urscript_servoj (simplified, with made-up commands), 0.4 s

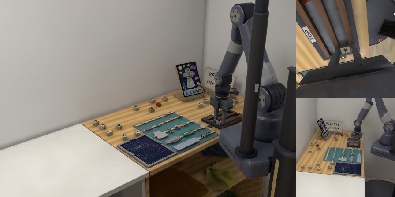R joints -15 38 119 2 24 -103, 355 80 35, 0 1 -100, -90 -44 0, 37. Torso joints 516. Base. Camera -1140 778 844, 90 -20 -39, -22 -98 -1
servoj([-0.2548, 0.6558, 2.0755, 0.0322, 0.4103, -1.8057])
rq_move(169)
set_torso([0.516])
set_base([0.000, 0.000, 0.0000])

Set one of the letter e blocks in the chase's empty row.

servoj([-0.3297, 0.5312, 2.0532, 0.0234, 0.5563, -1.6948])
set_base([0.000, 0.000, 0.0003])
